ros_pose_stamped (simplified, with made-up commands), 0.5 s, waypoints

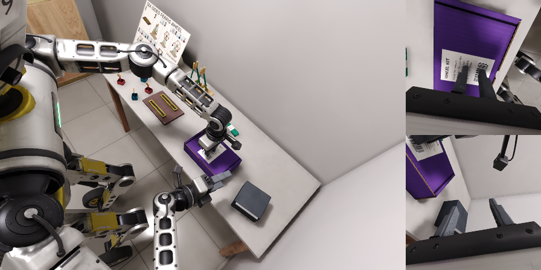R 474 -201 148, 97 9 -20, 20 4 98, 64. L 506 -56 77, 0 0 -100, -95 -31 0, 22. Base. Camera 248 -371 783, 31 46 -83, 91 -40 11
right_pose: {position: {x: 0.4743, y: -0.2006, z: 0.1484}, orientation: {x: 0.517, y: 0.579, z: 0.463, w: 0.429}}
right_gripper: {position: 0.0636}
left_pose: {position: {x: 0.5060, y: -0.0562, z: 0.0765}, orientation: {x: -0.811, y: 0.586, z: -0.002, w: 0.001}}
left_gripper: {position: 0.0222}
base: {forward: 0.0000, left: 0.0000, turn_left: 0.000}

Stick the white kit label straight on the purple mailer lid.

right_pose: {position: {x: 0.4743, y: -0.2001, z: 0.1479}, orientation: {x: 0.517, y: 0.578, z: 0.462, w: 0.430}}
left_pose: {position: {x: 0.5060, y: -0.0551, z: 0.0982}, orientation: {x: -0.811, y: 0.585, z: -0.001, w: -0.002}}
left_gripper: {position: 0.0260}
